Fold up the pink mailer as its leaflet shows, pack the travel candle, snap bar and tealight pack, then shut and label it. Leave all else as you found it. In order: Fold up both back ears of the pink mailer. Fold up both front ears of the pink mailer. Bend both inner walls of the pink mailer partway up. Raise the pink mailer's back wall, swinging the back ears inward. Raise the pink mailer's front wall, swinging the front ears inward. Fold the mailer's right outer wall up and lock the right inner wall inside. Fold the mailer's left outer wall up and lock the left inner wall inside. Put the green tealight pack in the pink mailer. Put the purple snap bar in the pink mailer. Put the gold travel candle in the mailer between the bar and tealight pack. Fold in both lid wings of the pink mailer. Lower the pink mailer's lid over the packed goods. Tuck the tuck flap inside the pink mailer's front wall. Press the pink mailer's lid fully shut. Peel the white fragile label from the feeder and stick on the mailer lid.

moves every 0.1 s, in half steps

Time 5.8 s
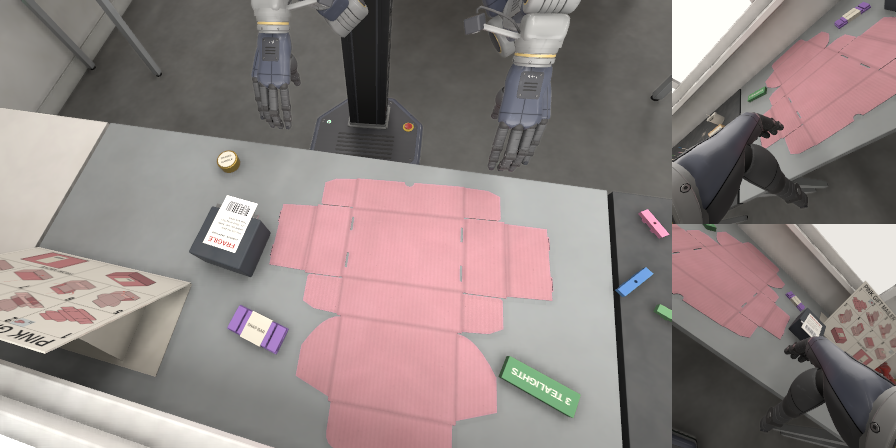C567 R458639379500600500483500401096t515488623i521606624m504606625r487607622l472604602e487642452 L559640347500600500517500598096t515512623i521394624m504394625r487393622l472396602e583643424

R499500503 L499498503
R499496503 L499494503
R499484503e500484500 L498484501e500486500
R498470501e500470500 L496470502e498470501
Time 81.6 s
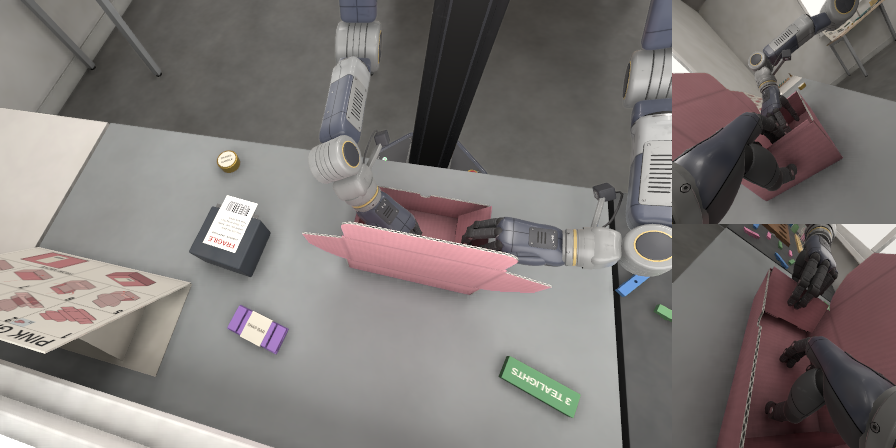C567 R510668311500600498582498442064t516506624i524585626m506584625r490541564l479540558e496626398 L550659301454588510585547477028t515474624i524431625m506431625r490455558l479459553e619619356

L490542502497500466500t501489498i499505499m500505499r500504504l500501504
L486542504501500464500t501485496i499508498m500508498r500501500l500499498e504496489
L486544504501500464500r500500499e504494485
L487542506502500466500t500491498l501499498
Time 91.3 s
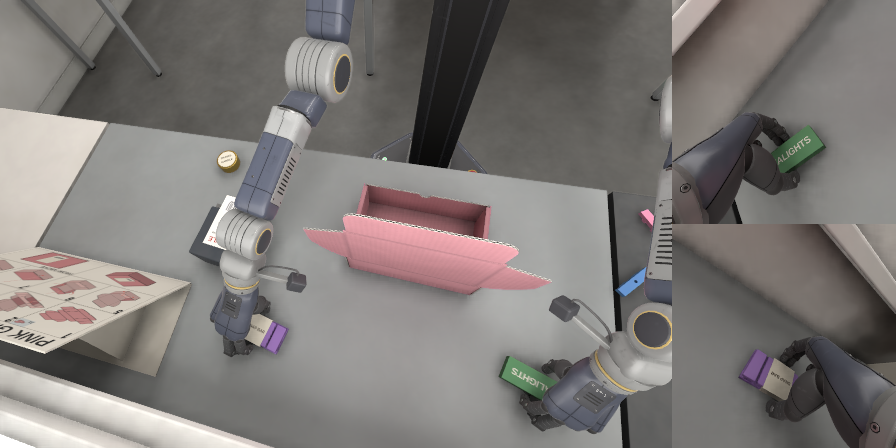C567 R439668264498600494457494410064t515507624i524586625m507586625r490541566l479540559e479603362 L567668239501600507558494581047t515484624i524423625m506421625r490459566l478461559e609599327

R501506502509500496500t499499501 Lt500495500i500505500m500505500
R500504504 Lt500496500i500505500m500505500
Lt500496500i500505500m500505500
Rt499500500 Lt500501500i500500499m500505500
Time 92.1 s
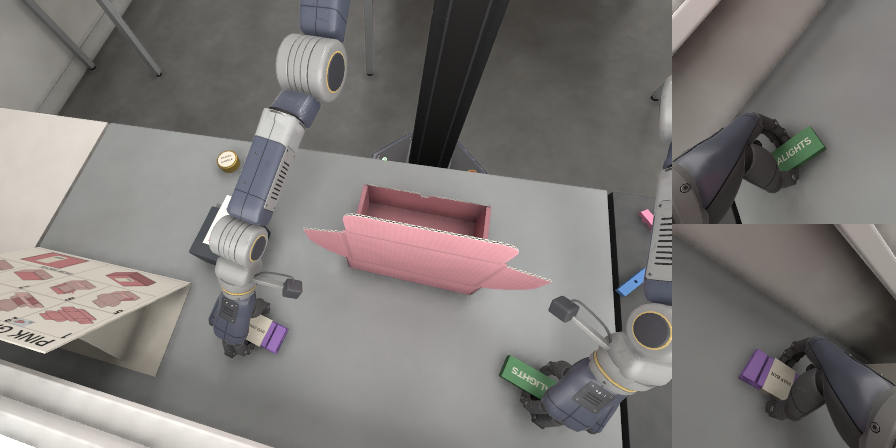C567 R439668264500600498457498410059t515507624i524582625m507582625r490541566l479540559e478600359 L567668239501600507558494581038t515481625i524427625m506427625r490459566l478461559e609599326

R502502504t500506500i500495500m500495500 Lt501485497i499507499m500505499
Ri500495500m500495500 Lt501487497m500506498r500500497
Ri500495500m500495500 Lt501487497i499509498m500507498r500500497l501499498
Rt500506500i500495500m500495500 Ll501499498
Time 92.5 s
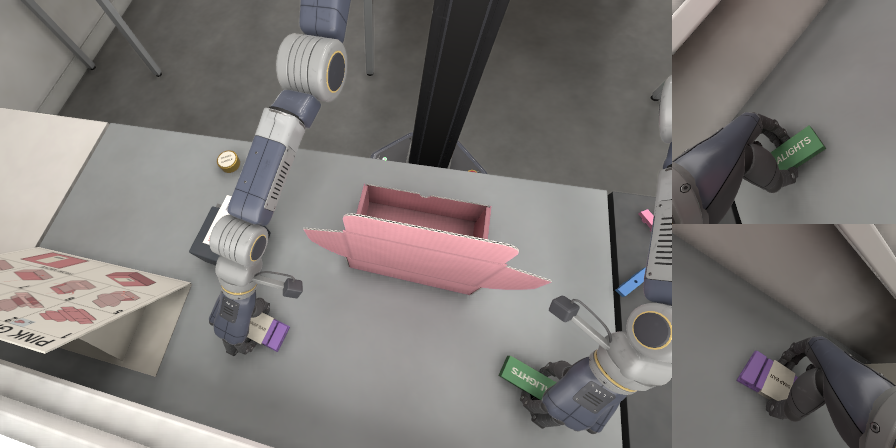C567 R439668264500600498457499410051t515509624i524575626m507575625r490541566l479540559e478600359 L567668239501600507558494581036t515479624i524428625m506428625r490459561l479460555e609599326

Rt500501500i500495500m500495500 Lm500506499r500500497l500499498
Rt500505500i500499500m500499500
Rt500511500i500497499m499498499r500500498l500500498 L503502505r500499497l500500498
Rt500517499i499496499m499496499r500500497
Ri499495499l501500497 L503498505r500499498l500499498
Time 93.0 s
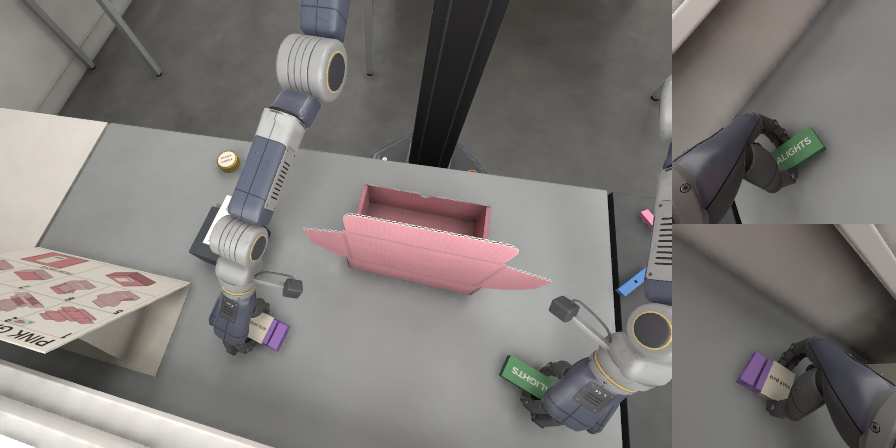C567 R439668264500600498457498410049t515510624i524574625m506574625r490541564l479540558e478600359 L567668239501600507558494581036t515479624i524428625m507428625r490459558l479460553e609599326

Ri499493499m500494498r500500497 L503470501502504504500
Rt501516499m500493498r500500497l501500498 L504440498503508505500r500499498
Rl500500498 L504428505501510506500
Rm500494499r500500497l500500498 L507434521500510504500
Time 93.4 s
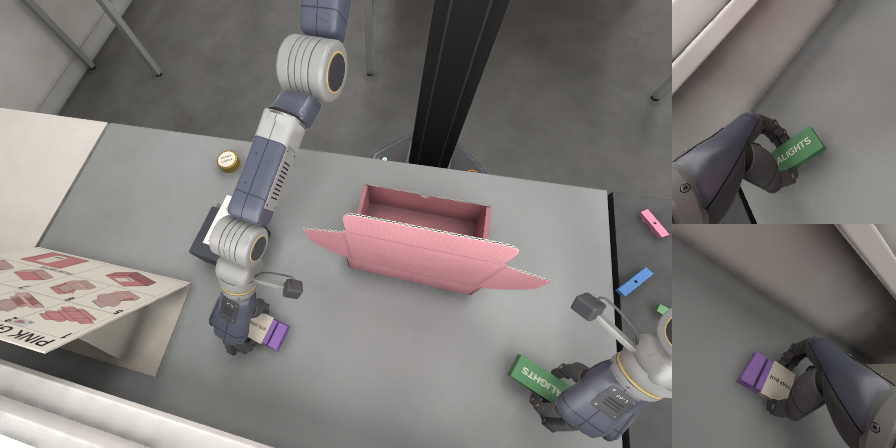C567 R439668263500600499457499410048t515510624i523573625m506573625r490540561l479540555e478600359 L568658239498600508562495578036t515479624i524428625m507428625r490458556l478459551e613598326

L514450544499512503500
R500498504i500494499r500500497l500501498 L516466563498514501500
R500468504 L519476579498516501500
R503434505 L520478586497516499500e543534559
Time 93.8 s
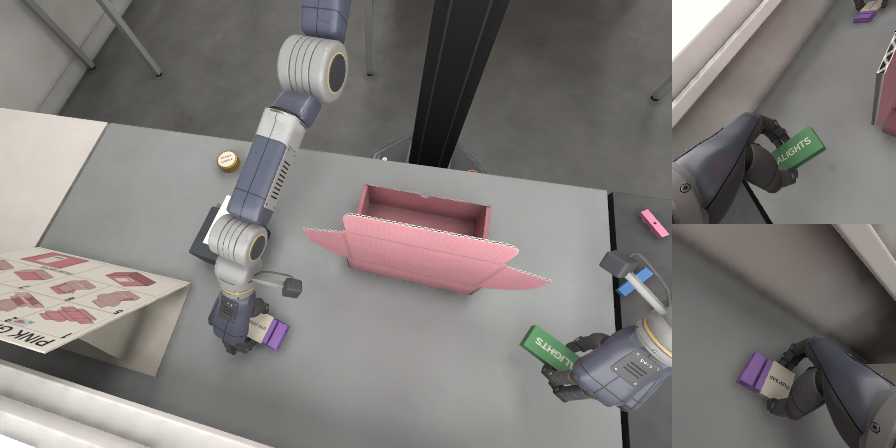C567 R439666264500600499457499410047t515512625i524573625m506574625r491540558l479541553e478601360 L572650251497600507569497572036t514479624i524428625m507428625r490458556l478459551e623605336

R503418512498496501500t501513498r499501499l500501499 L522480589497516499500
R505422524500494500500 L522480591497518499500
R508440545501486497500 L522482589497518499500
R513456567499478494500r500502499 L520482586497518499500
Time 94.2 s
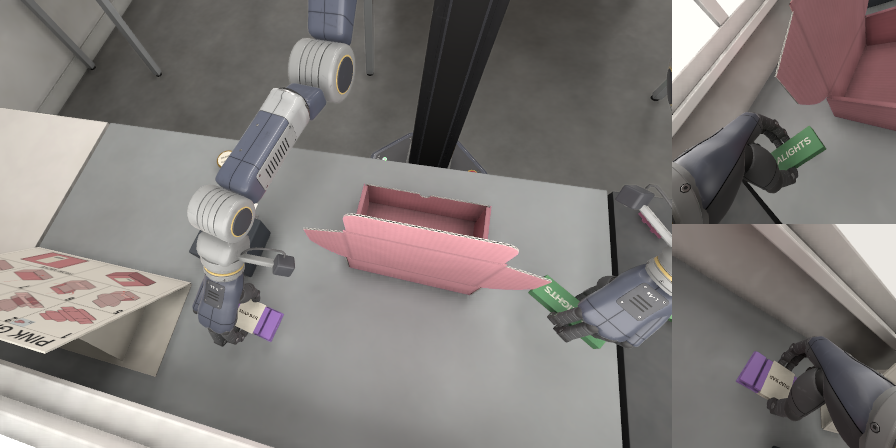C567 R440650269500600498463498407047t515512624i524573625m506574626r490541557l478541552e481607365 L577646270499600504578499563036t514479624i524428625m507428625r490458556l478459551e629613351

R515468584499474494500 L511484581497520499500
R516470592499470494500 L502484576497520499500e503518545
R519472593498468492500 L490488569499522498500
R521474592499468494500 L479490560499526498500
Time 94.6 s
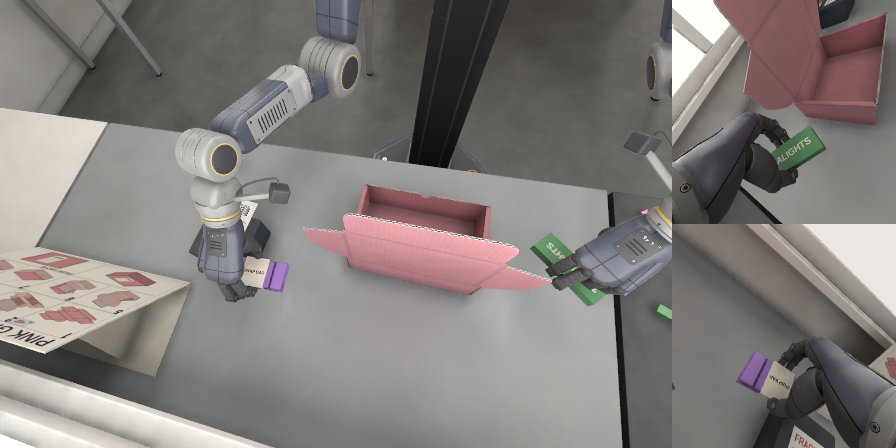C567 R444643287505600497483498401047t515512624i524573625m506574626r490543557l478542552e483616377 L578642286500600501586499550036t514479624i524428625m507428625r490458556l478459551e629618362

R524478586500466496500 L466494551501530497500
R530482579500462496500 L456496543501532497500
R537486571501458497500 L441498534502534499500
R543492564499454498500 L430500526504534498500t502487498r499499500l500499499
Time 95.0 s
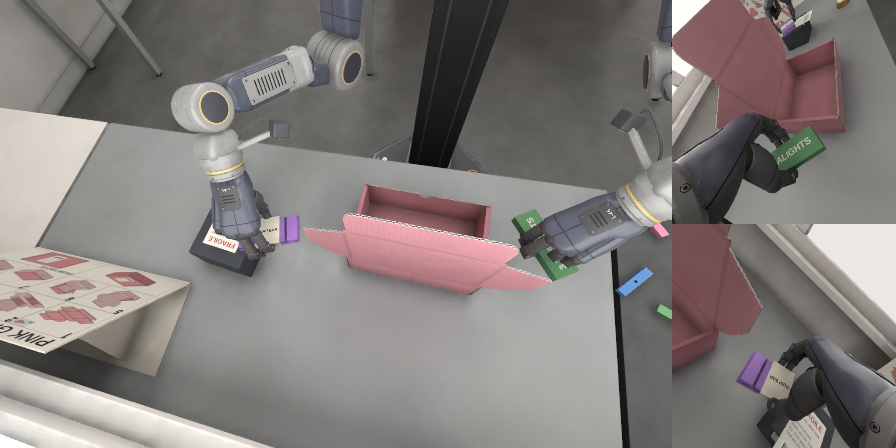C567 R451639305507600498511497401047t515512624i524573625m506574626r490543557l478542552e484621386 L568641296502600501596498528036t514479624i524428625m507428625r490458556l478459551e628618361

R550496556498450501500 L421504519503536497500
R558500548499448503500 L415504515501538497500e485472430
R562502544500446504500 L412504514501540497500
R565504540498442505500 L411504513504540498500
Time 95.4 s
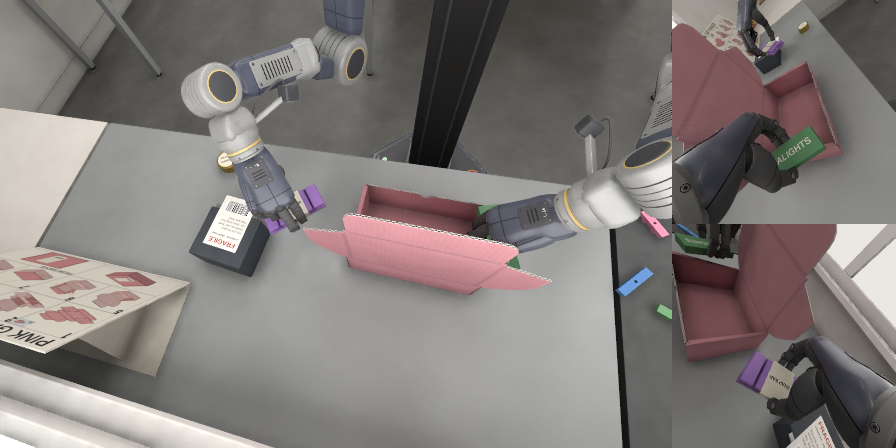C567 R463639315505600499548497412047t515512624i524573625m506574626r490543557l478542552e486623391 L550643299506600502600494499036t515479624i524428625m507429625r489457556l478458551e625612347

R566506538496442506500 L411504513504540498500
R563506535498446505500 L417504512501536497500
R539502522499466503500 L450502510500522500500
R513500509 L485498505
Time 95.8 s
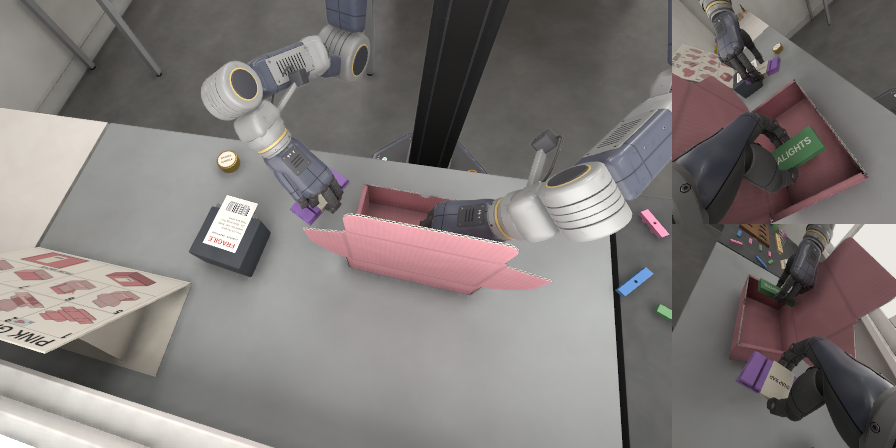C567 R475640322501600498577498436047t515512624i524573625m506574626r490543557l478542552e488624394 L533644301508600502596493474036t515479624i524428625m507429625r489457556l478458551e614606335

hold
hold
R501500502
hold
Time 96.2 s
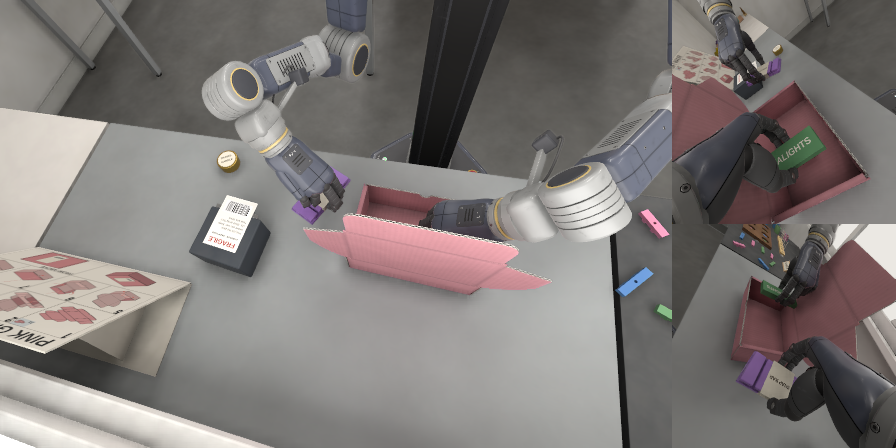C567 R476640322501600499577498436047t515512624i524573625m506574626r490543557l478542552e488624394 L534644301507600502596494474036t515479624i524428625m507429625r489457556l478458551e614607335

L501500502
hold
hold
hold
L503540501
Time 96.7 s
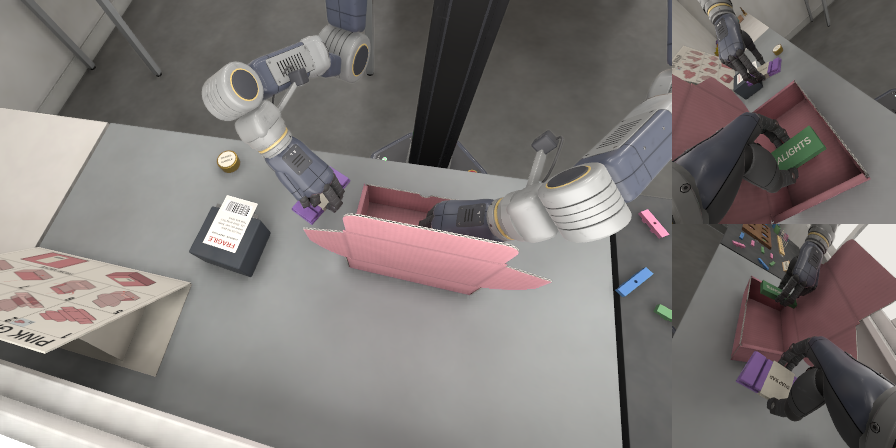C567 R475640322501600499577498436047t515512624i524573625m506574626r490543557l478542552e488624394 L534644301507600502596494474036t515479624i524428625m507429625r489457556l478458551e614607335

L503580501e497516517
L503594503
L503584501
L501564502
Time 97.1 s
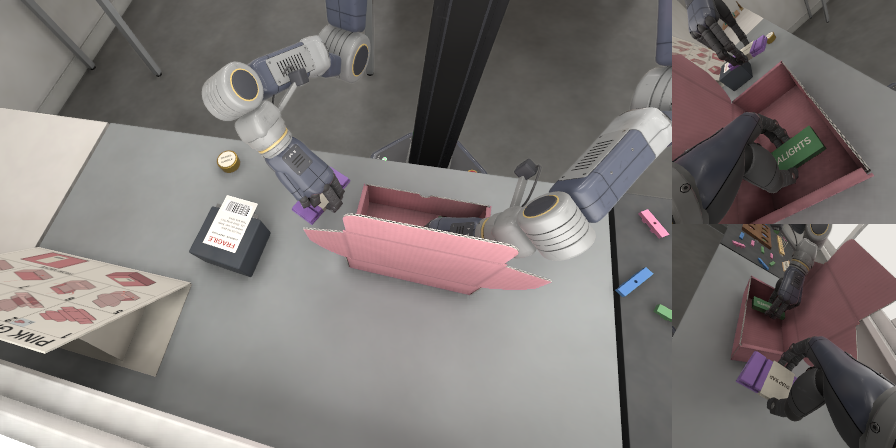C567 R475640322501600499577498436047t515512624i524573625m506574626r490543557l478542552e488624394 L534662301507600503596493474036t515479624i524428625m507429625r489457556l478458551e613611339

L499540503
L499518503
L501504502
hold
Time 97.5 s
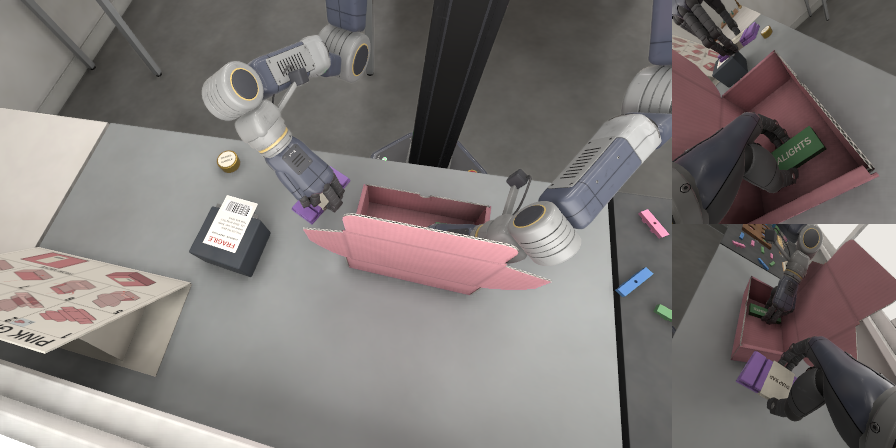C567 R475640322501600499577498436047t515512624i524573625m506574626r490543557l478542552e488624394 L534668301507600502596494474036t515480625i524428625m507429625r489457556l478458551e612612340

hold
L503504503t501489498i500506499m499504499
Lt500496500i500502500m500501500
Lt500501500i500499500m500499500
Lt500502500i500498500m500498500
Lt500503500i500496500m500496500
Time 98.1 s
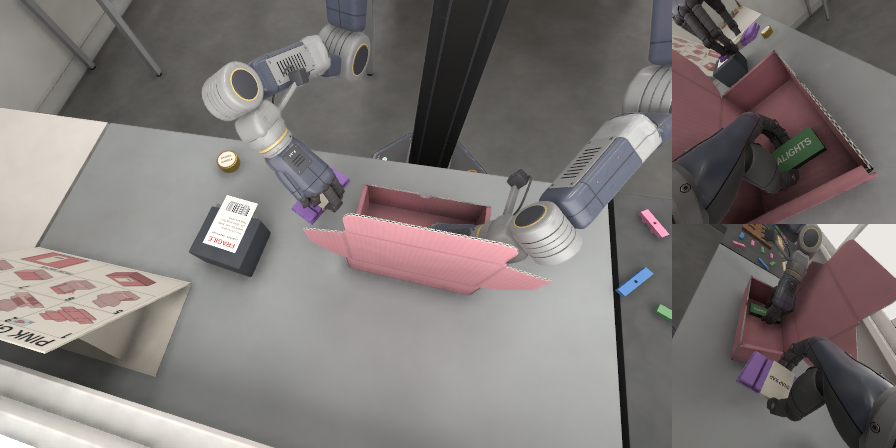C567 R475640322501600499577498436047t515512624i524573625m506574626r490543557l478542552e488624394 L534668301507600502596494474039t515482625i524428625m506428624r489457556l478458551e612612341

Lt500503499i500495500m500495500
Lt500503500i500495501m500495501
Li500495501m500495501
Li500495500
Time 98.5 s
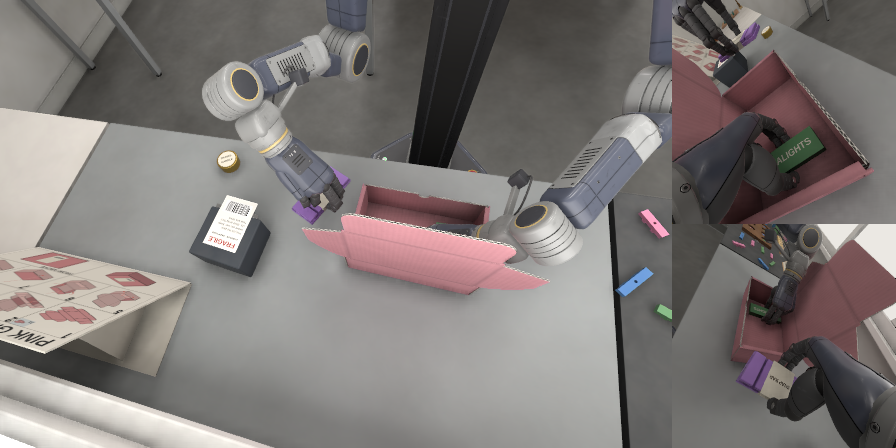C567 R476640322501600499577498436047t515512624i524573625m506574626r490543557l478542552e488624394 L534668301507600502597494474046t514485625i524425625m506425624r489457556l478458551e612612341

Li500495500m501496501
L499498503
L501464502
L501426502i500500501
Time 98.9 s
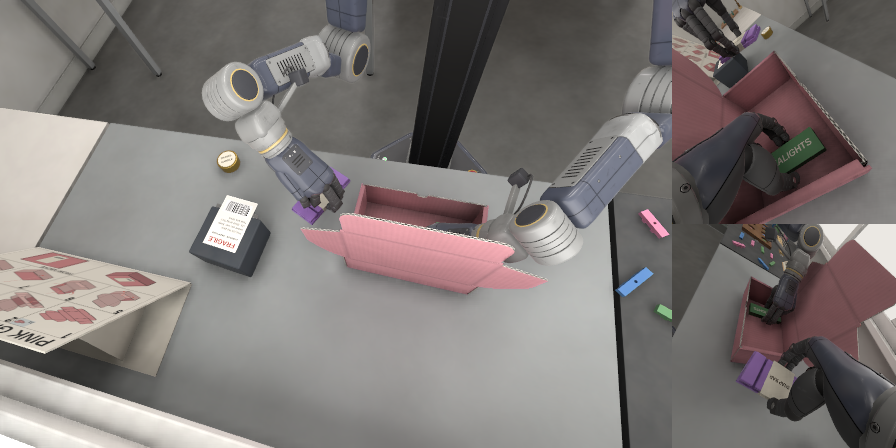C567 R475640322501600499577498436047t515512624i524573625m506574626r490543557l478542552e488624394 L534665301507600502596494474050t515486625i524420625m507421625r489457556l478458551e613612340

L503408501t500499500i500502500m500501500r500500503l500501501e513476476
R504498500500498500500 L506408504500498500500m499501500r500502506l501502505
R526500490500490500500 L519420502503488501500r500501504l500502504
R549504482500482500500 L533434500503476503500r500502505l501502505
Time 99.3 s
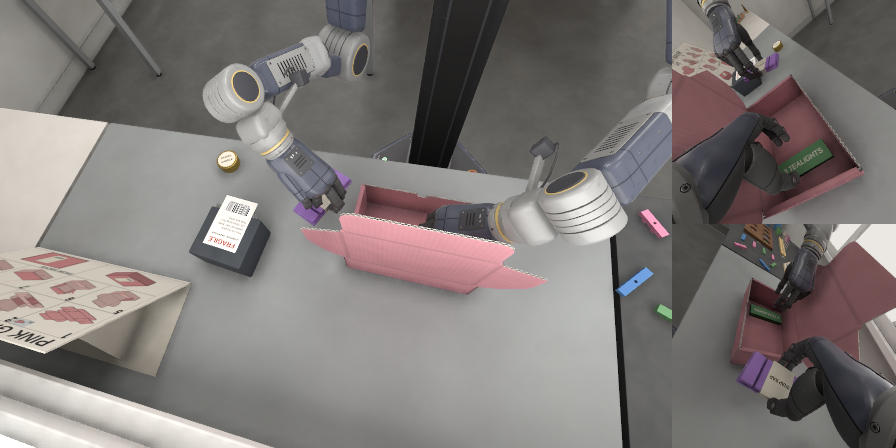C567 R478640321501600499579498438047t515512624i524573625m506574626r490543557l478542552e488624393 L535646301506600503597494478048t515485625i524422625m506422625r490458561l478460554e616608337

R560504477500478500500 L554448497503462507500r500501504l501501504
R562504476500478500500 L569460497505452511500r501502503l501500504
R560504477498478501500 L578468497507446510500r500500502l500500502
R558504477498478501500 L581472498507444510500l500500501e530530574
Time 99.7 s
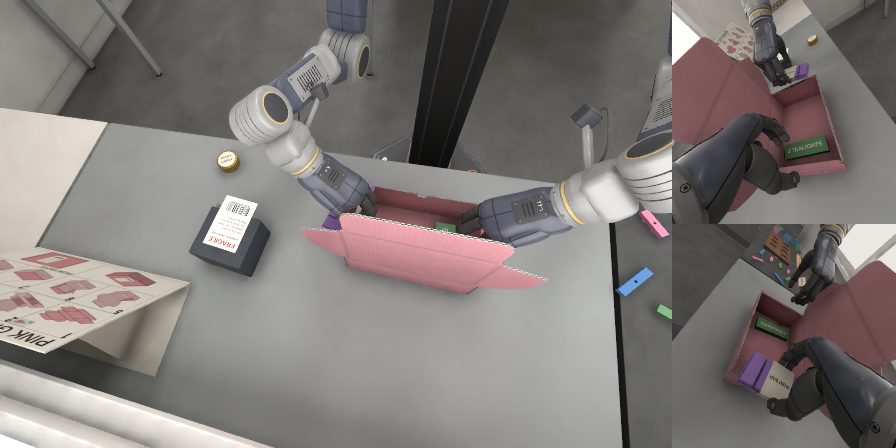C567 R491642315501600499588499453047t515512624i524573625m506574626r490543557l478542552e488623390 L549636300498600507599501512048t515485625i524422625m506422625r490460565l479461559e624614350

R558504477500478500500 L581472498507442510500r500500501
R558504477499476498500 L580472496507442510500
R557504476499476498500 L578472497507444510500
R553504477500480500500 L574474499504448509500
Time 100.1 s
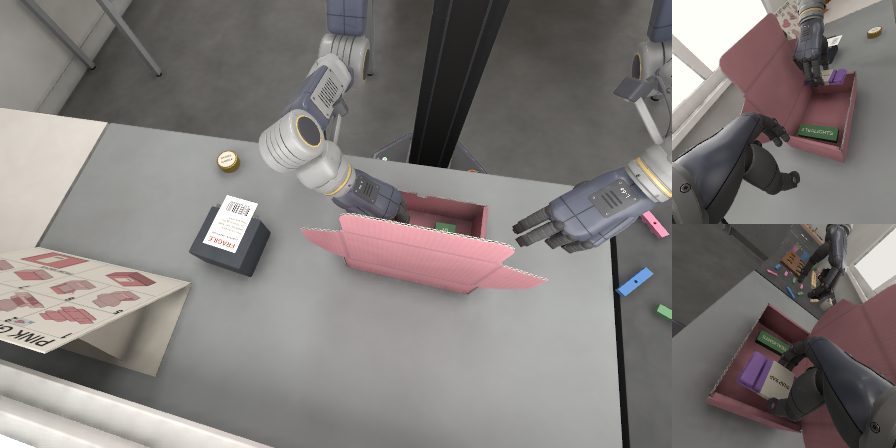C567 R503643310502600499595498469047t515512624i524573625m506574626r490543557l478542552e489621384 L566630299485599508584508554048t515485625i524422625m506422625r490460566l478461559e626620366

R533502487500488500500 L545484501503468505500
L514494502
L499498503502500499500
hold
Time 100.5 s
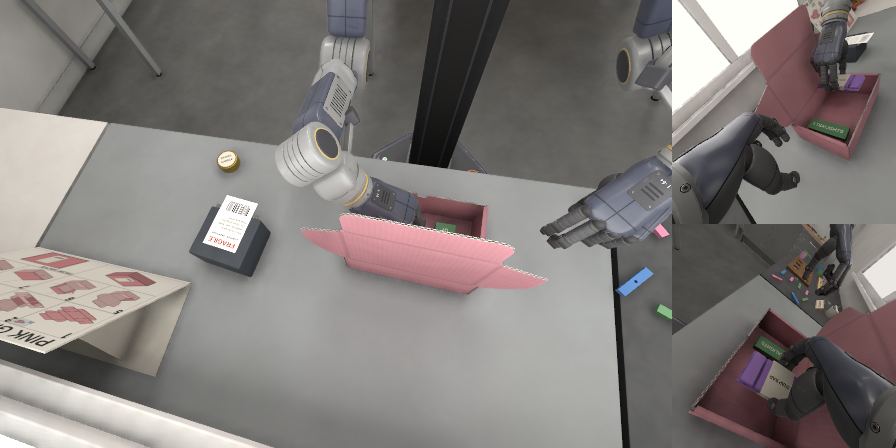C567 R508643308501600500597499474047t515512624i524573625m506574626r490543557l478542552e489620381 L572628299482598508575509566048t515485625i524422625m506422625r490460566l478461559e624622371

L498500501
hold
hold
L499498503
R499496503 L497498503
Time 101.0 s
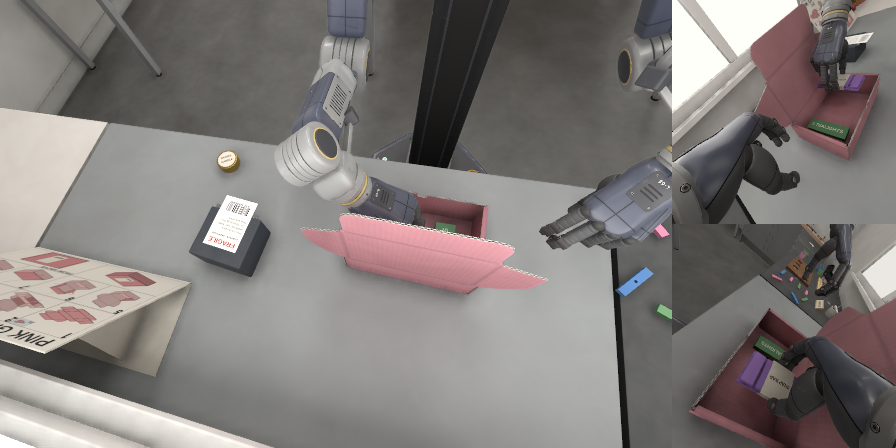C567 R508643308502600500597498474047t515512624i524573625m506574626r490543557l478542552e489620381 L572628298482598508575509565048t515485625i524422625m506422625r490460566l478461559e624622371

hold
hold
hold
R499540503
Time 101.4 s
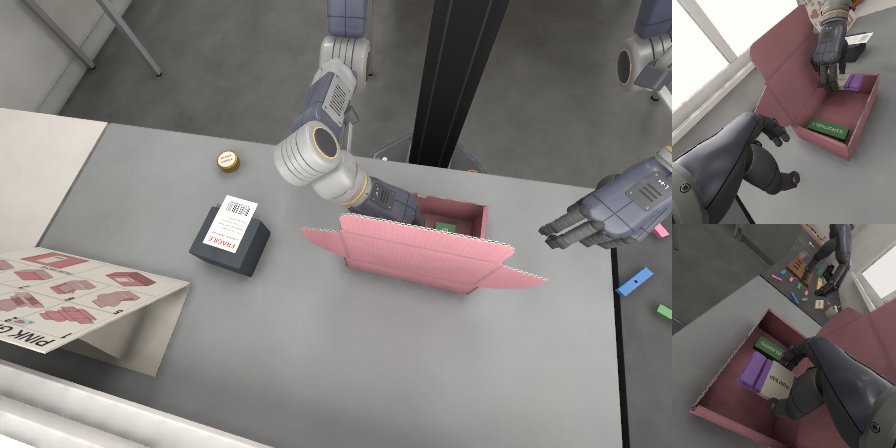C567 R508644308502600499597498474047t515512624i524573625m506574626r490543556l478542552e489620381 L572628299482598508575509565048t515485625i524422625m506422625r490460566l478461559e624622371

R498582501
R497594503
R497586503
R499566503498500501500
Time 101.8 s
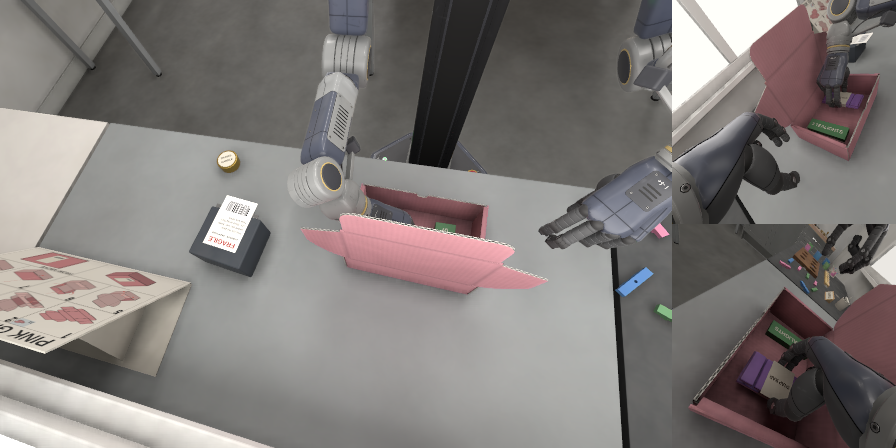C567 R507664308502600500597498474047t515512624i524573625m506574626r490543557l478542552e490622386 L572628299482598508575509565048t515485625i524422625m506422625r490460566l478461559e624622371

R501542502
R501520502
hold
Rt501508500i499496499m500496498r500500501
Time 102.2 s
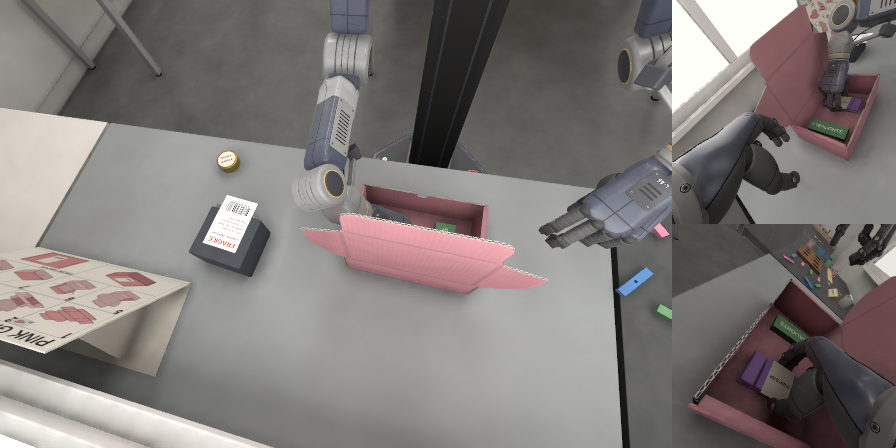C567 R507667308501600499597499474047t515512624i524573625m506574626r490543557l478542552e490622386 L572628299482598508575509565048t515485625i524422625m506422625r490460566l478461559e624622371

Rr500499502l500499501
Rt501506500i499497500m500497499
Rt500503500i500499500m500499500r500500499l500500501
Rt500500499i501500500m500501501l500501499
Rt500498500i500502500m500502501
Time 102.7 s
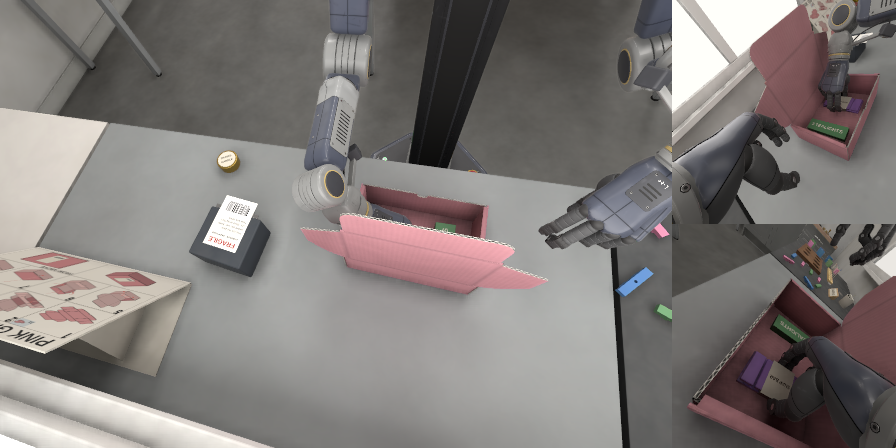C567 R508668308501600499597499474049t515510624i524574626m507575625r490542557l478541552e490622386 L572628299482598508575509565048t515485625i524422625m506422625r490460566l478461559e624622371

Rt500497500i500503500m500503500
Rt500496500i500504500m500504500
Rt500492500i500513500m500516500r500499502l501499503
Rt500495500i500514499m500517499r500498506l500499503
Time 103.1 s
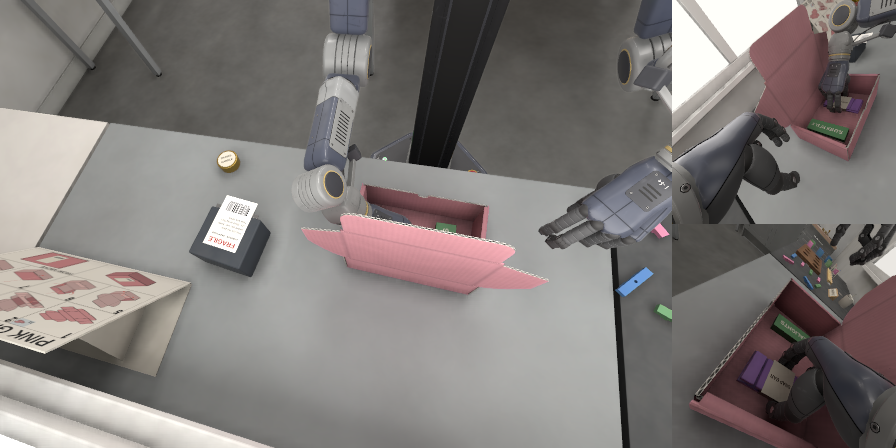C567 R507668308501600499597498474060t515505624i524580626m507580625r490542557l478541552e490622386 L572628299482598508575509565048t515485625i524422625m506422625r490460566l478461559e624622371

Rt500500501i500512499m500516499l501498505
Ri500503500l500500503
Ri500499500m500499500r500500502l500500502
Rt500503500m500494501r500500502l500500502
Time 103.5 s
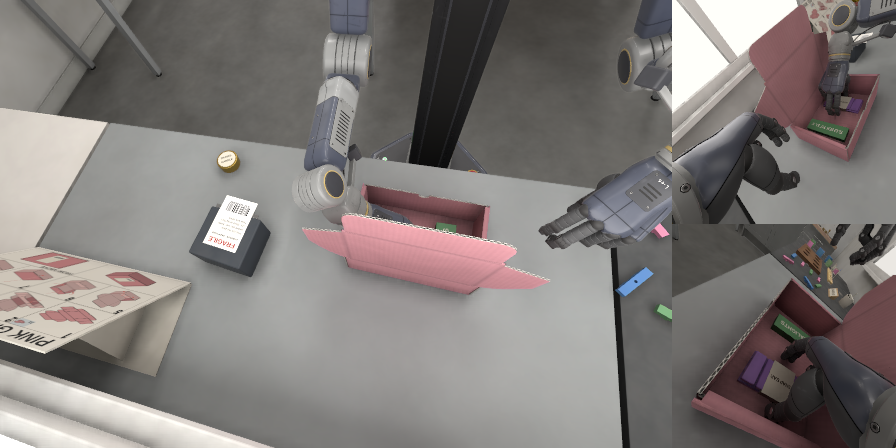C567 R507668308501600499597499474074t515503625i524590625m507595624r490540563l478540557e490622386 L572628299482598508575509565048t515485625i524422625m506422625r490460566l478461559e624622371

R498494501i500498500r500500502
R498462501t500503500r500500502
R500424500t500501500r500500502l501500501
R499408503t500499500e502492481
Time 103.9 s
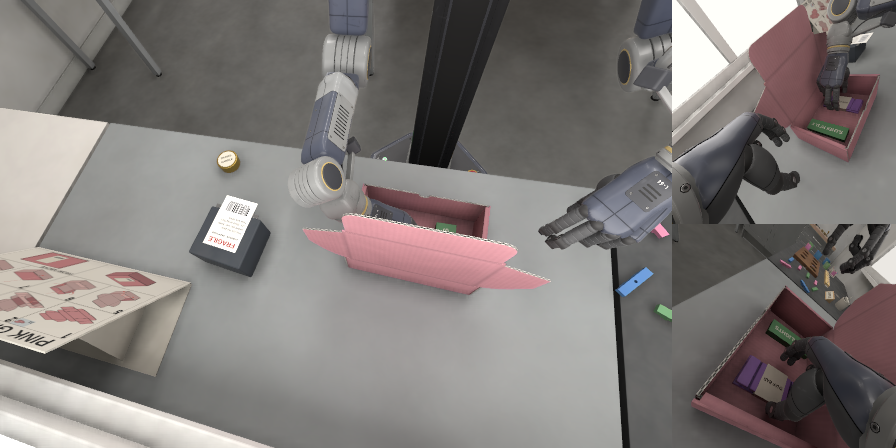C567 R507660307501600499597499474068t515506625i524588625m507589625r490540565l478540559e490622385 L572628299482598508575509565048t515485625i524422625m506422625r490460566l478461559e624622371

R496410506t500499500l500499501
R484426512500506500500l500499501
R464448521500514500500
R440478537502522499500
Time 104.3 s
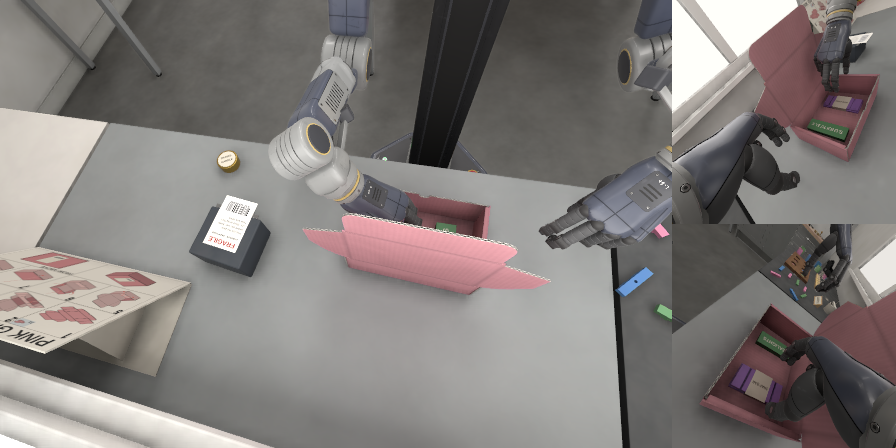C567 R504644310501600499595499469068t515505625i524588625m507589625r490540566l479539560e490621384 L572628299482598508575509565048t515485625i524422625m506422625r490460566l478461559e624622371

R419500549502528499500 L499498503
R409510556500532500500
R407512556500534500500
R406514555502534499500
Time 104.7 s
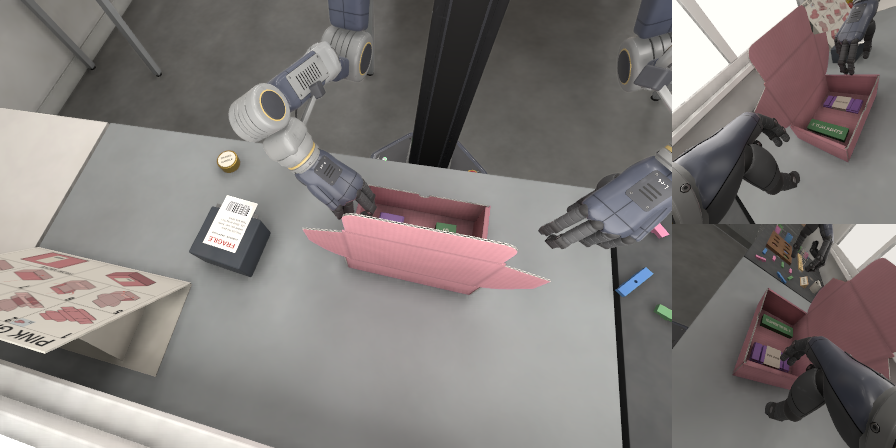C567 R485645321501600499585498448068t515505625i524588625m507589625r490540566l479539560e490625395 L572628299482598508575509565048t515485625i524422625m506422625r490460566l478461559e624622371

R408514554503534501500
R408512554501532502500
R407512556501532502500
R407512556501534502500
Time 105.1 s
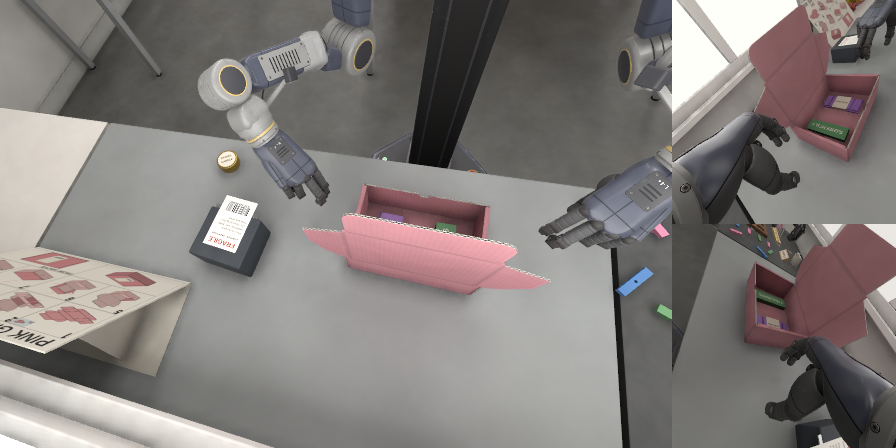C567 R464648333501600499569499428068t515505625i524588625m507589625r490540566l479539560e490626401 L572628299482598508575509565048t515485625i524422625m506422625r490460566l478461559e624622370

R408512554501534502500
R408512554500534500500
R408512554500534500500
R408512554501534502500
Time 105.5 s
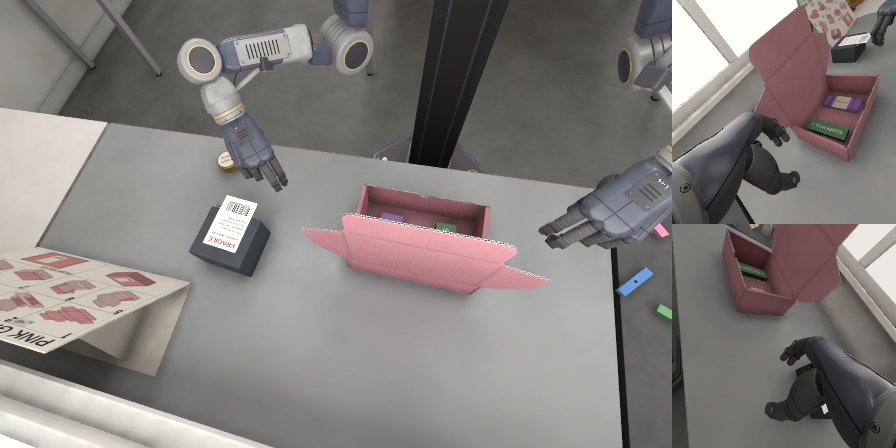C567 R444651345501600499548498412068t515505625i524588625m507589625r490540566l479539560e488626402 L572628299482598508575509565048t515485625i524422625m506422625r490460566l478461559e624622370

R406512555501534502500
R408512554501532502500
R408512554501532502500
R408512554503534501500
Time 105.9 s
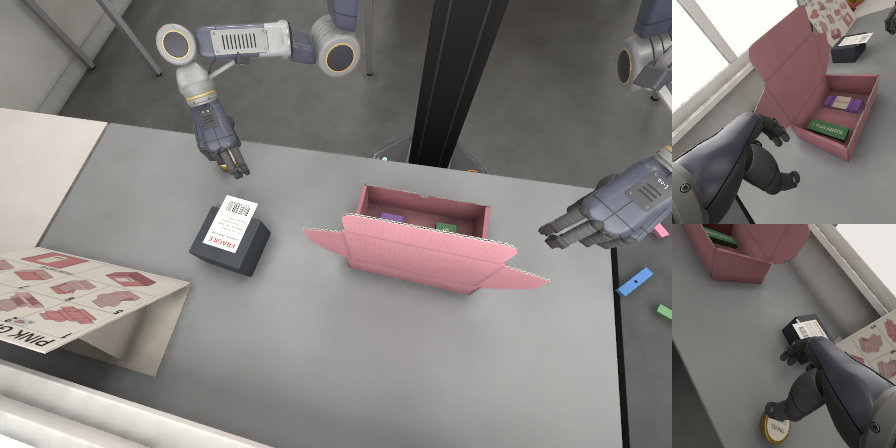C567 R423654357500600499524499403068t515505625i524588625m507589625r490540566l479539560e482625400 L572628299482598508575509565048t515485625i524422625m506422625r490460566l478461559e624622370

R414510551503532501500
R449504533500520500500
R485500511
hold
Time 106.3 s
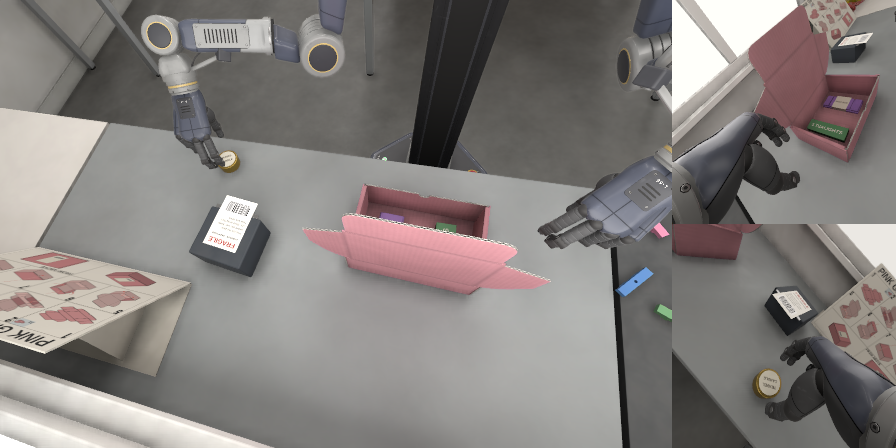C567 R411655364501600499509499400068t515505625i524588625m507589625r490540566l479539560e477623399 L572628299482598508575509565048t515485625i524422625m506422625r490460566l478461559e624622370

hold
hold
hold
hold
R502500499
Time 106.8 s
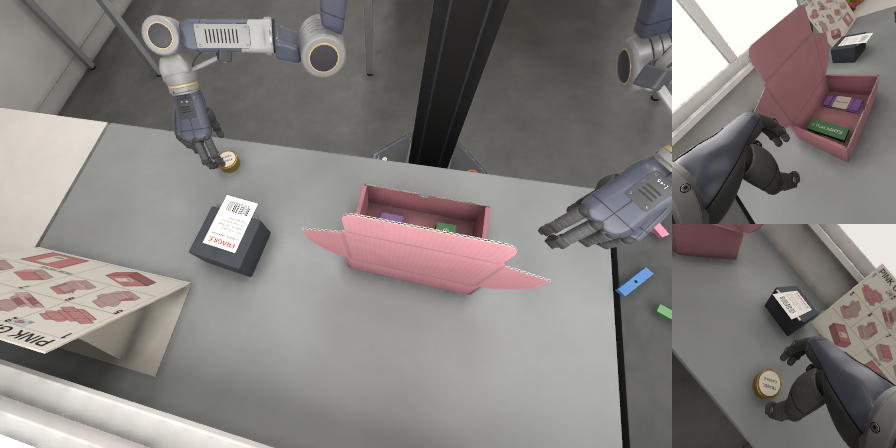C567 R411655364500600500509500400068t515505625i524588625m507589625r490540566l479539560e477623399 L572628299482598508575509565048t515485625i524422625m506422625r490460566l478461559e624622370

hold
hold
hold
R501522502m500499500
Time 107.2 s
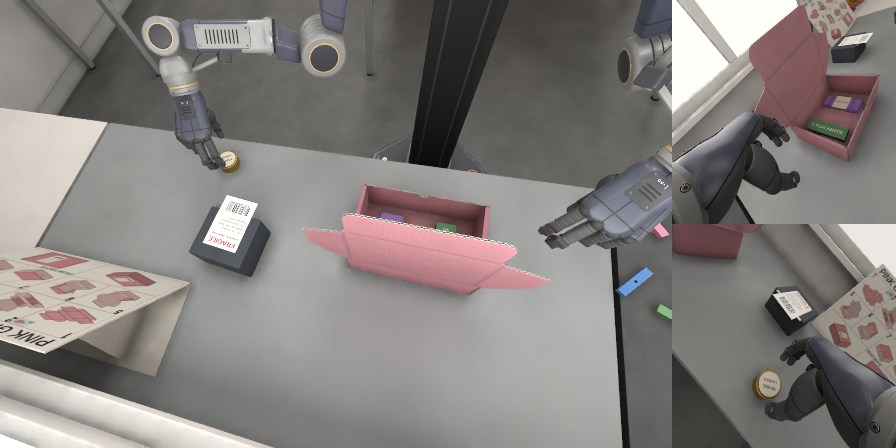C567 R411656364500600500509500400068t515505625i524588625m507589625r490540566l479539560e477623399 L572628299482598508575509565048t515485625i524422625m506422625r490460566l478461559e624622370

R501546502
R499556503
R499552503
R501532502
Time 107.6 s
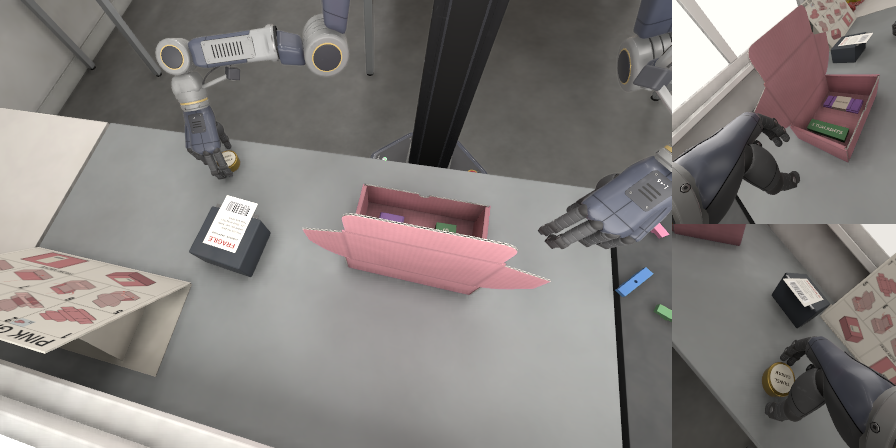C567 R411667364501600500509500400068t515505625i524588625m506588625r490540566l479539560e479624400 L572628299482598508575509565048t515485625i524422625m506422625r490460566l478461559e624622370

hold
hold
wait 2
Rt500504500i500495500m500496500
Ri500494500m500495500
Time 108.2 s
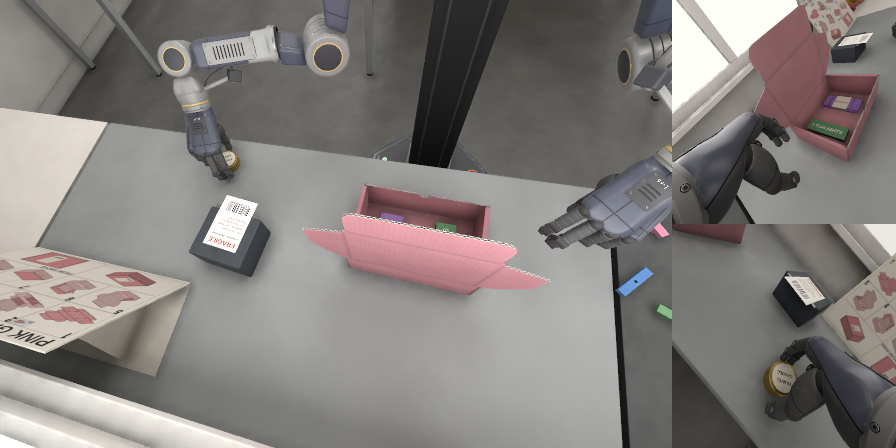C567 R411668364500600500509500400066t515506625i524587625m506587625r490540566l479539560e479624400 L572628299482598508575509565048t515485625i524422625m506422625r490460566l478461559e624622370

Rt500504500i500494500m500495500
Rt500504500i500495500m500495500
Rt500504500i500495500m500495500
Rt500504500i500495500m500495500
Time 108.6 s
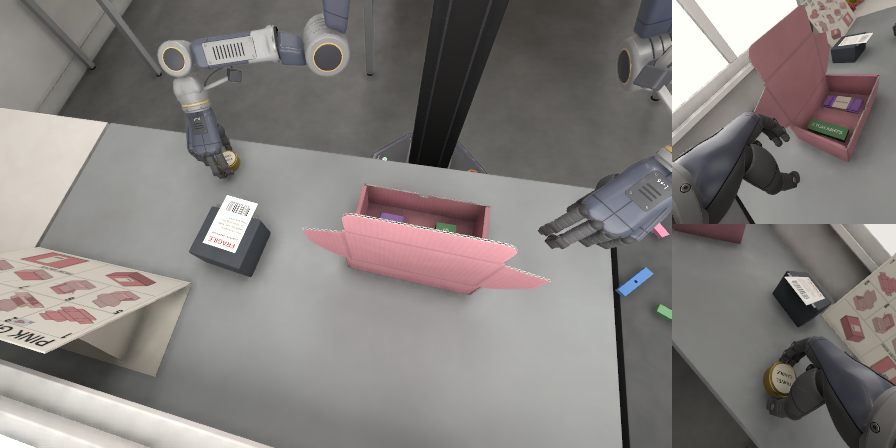C567 R411668364500600500509500400054t515511625i524580625m506580626r490540566l479539560e479624400 L572628299482598508575509565048t515485625i524422625m506422625r490460566l478461559e624622370

Rt500504500i500495500m500495500
Rt500504500i500495500m500495500
Rt500499500i500501500m500495500
Rt500504500i500499500m500499499
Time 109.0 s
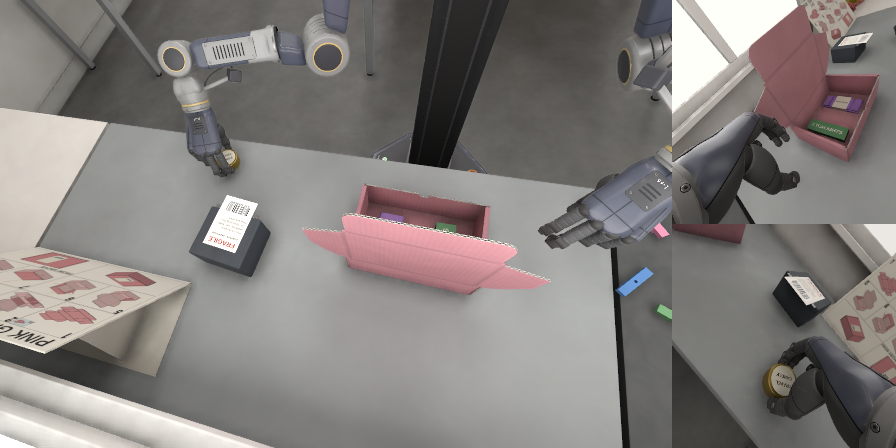C567 R411668364500600500509500400049t515512625i524577625m506575626r490540566l479539560e479624400 L572628299482598508575509565048t515485625i524422625m506422625r490460566l478461559e624622370

Rt500510499i500497500m500498499r500500498l500501498
Rt501515498i499494499m500495498r500500497l501500497
Ri499494499r500500497l501500497
Rt501514498i499492499m500492498r500500497l501501497
Rr500500497l501500497
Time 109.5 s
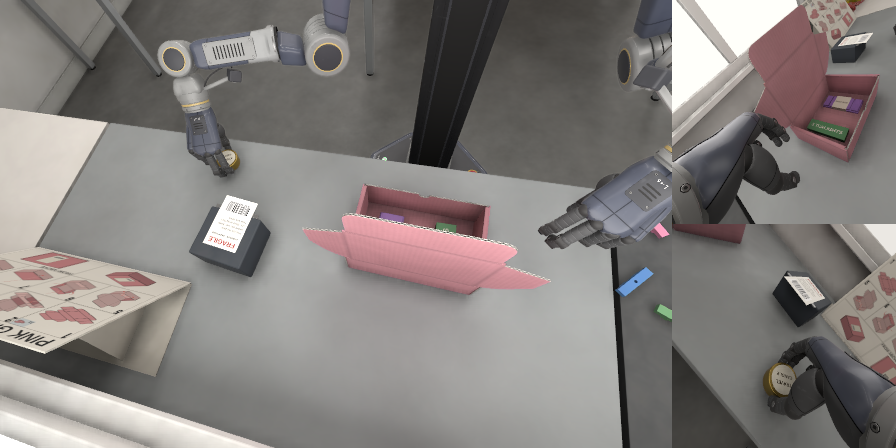C567 R411668364500600500509500400046t515515624i524576625m506576625r490540563l479539556e479624400 L572628299482598508575509565048t515485625i524422625m506422625r490460566l478461559e624622370

Rr500500497l500500498
Rr500500497l500500498
hold
R501492502r500501497l500501498
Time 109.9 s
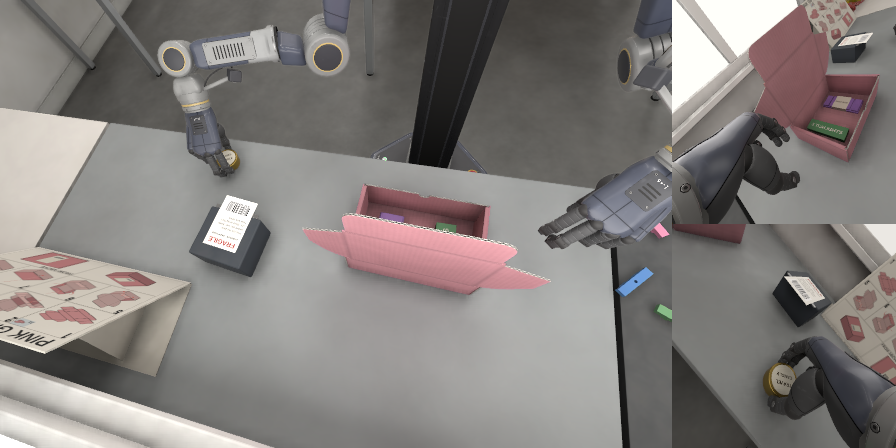C567 R411668364500600500509500400046t515515624i524576625m506576625r491540559l479540553e479624400 L572628299482598508575509565048t515485625i524422625m506422625r490460566l478461559e624622370

R501462502
R503430501
R509420496r499501499l500501499
R522428490
